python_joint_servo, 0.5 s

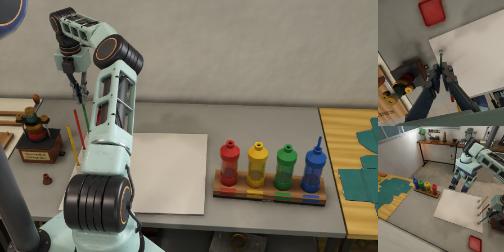R joints -34 69 62 54 -56 81 49, 381 557 218, 0 0 -100, 52 -86 -1, 7. Torso joints 424. Base. Camera -258 -501 1058, 57 52 -64, 65 -76 -3
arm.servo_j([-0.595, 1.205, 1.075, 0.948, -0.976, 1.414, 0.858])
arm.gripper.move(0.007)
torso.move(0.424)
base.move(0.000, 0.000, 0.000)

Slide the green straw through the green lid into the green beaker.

arm.servo_j([-0.606, 1.141, 1.126, 0.873, -0.958, 1.535, 0.825])
arm.gripper.move(0.004)
torso.move(0.423)
